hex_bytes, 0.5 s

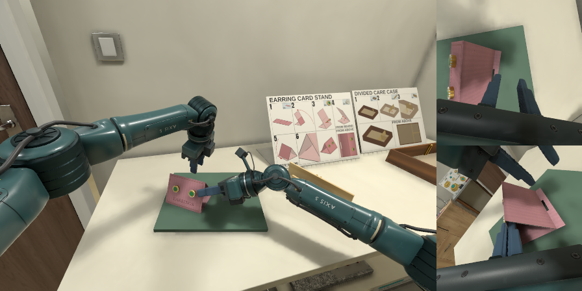R -44 351 414, -91 37 19, 34 43 83, 1. L -69 324 514, -13 95 29, 43 -21 88, 30. Base. Camera 419, 0 44 90, 100 0 0

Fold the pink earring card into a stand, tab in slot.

7F782880583980E870FFF800800800800800800B9E800800800
